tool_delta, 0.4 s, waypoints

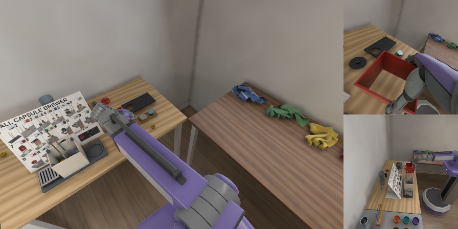R -283 715 579, -27 95 14, 71 10 70, 93, tips 13 -21 117, 21 111 114, 4 109 121, -12 118 111, -29 114 88. Base. Camera 894, 0 75 66, 100 0 0

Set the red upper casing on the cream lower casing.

R534432435510497467499t500531507i499484505m500488502r500499501l501497502
